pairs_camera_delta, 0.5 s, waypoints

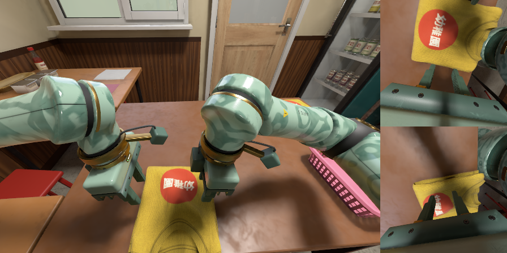R 35 136 323, -12 77 63, 5 64 -77, 41. L -118 138 314, 12 76 64, 4 64 -77, 41. Base. Head -6 40. Camera 391, 0 -77 -64

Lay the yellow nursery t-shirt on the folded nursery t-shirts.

R: position x=+4 y=-23 z=+52 rotation rx=+0.6 ry=+0.5 rz=+0.6 | L: position x=+1 y=-19 z=+60 rotation rx=+0.6 ry=+0.7 rz=+0.5 | head pan=-0.1 tilt=+0.0
